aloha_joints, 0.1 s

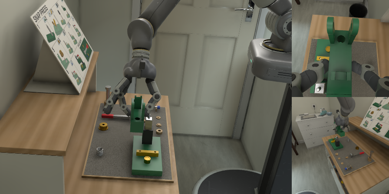R joints -15 45 16 96 29 43 -27, 550 423 948, -10 57 -82, 98 18 1, 35, tips 0 -31 176, 30 101 174, 0 27 178, -30 99 175. Torso joints 813. Camera 389 1464 1546, 11 -88 -46, -98 -17 7
[-0.269, 0.787, 0.276, 1.673, 0.505, 0.742, -0.479, 0.23, 0.000, -0.031, 0.176, 0.030, 0.101, 0.174, 0.000, 0.027, 0.178, -0.030, 0.099, 0.175, 0.813]

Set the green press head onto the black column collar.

[-0.278, 0.706, 0.304, 1.779, 0.552, 0.699, -0.452, 0.13, 0.000, -0.004, 0.166, 0.030, 0.098, 0.175, 0.000, -0.013, 0.159, -0.030, 0.097, 0.176, 0.813]
